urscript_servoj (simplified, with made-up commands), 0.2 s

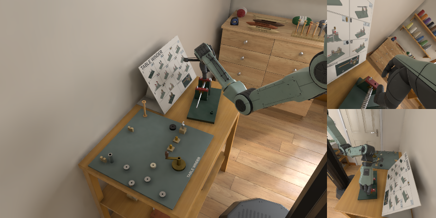R joints 39 34 77 -34 -88 41, 534 -504 118, -14 -5 -99, 2 -100 5, 15, tips 22 32 129, 23 80 131, 8 53 86, -13 48 77. Torso joints 673. Base. Camera 332 761 976, 26 -70 -66, -94 -34 -2
servoj([0.6732, 0.5992, 1.3441, -0.5943, -1.5431, 0.7225])
rq_move(222)
set_thumb([0.022, 0.032, 0.129])
set_index([0.023, 0.080, 0.131])
set_middle([0.008, 0.053, 0.086])
set_ring([-0.013, 0.048, 0.077])
set_torso([0.673])
set_base([0.000, 0.000, 0.0000])

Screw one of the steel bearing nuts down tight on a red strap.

servoj([0.6733, 0.6061, 1.3459, -0.5946, -1.5531, 0.7155])
set_thumb([0.022, 0.033, 0.129])
set_index([0.023, 0.080, 0.130])
set_middle([0.008, 0.053, 0.088])
set_ring([-0.013, 0.049, 0.079])
set_base([0.000, 0.000, -0.0005])
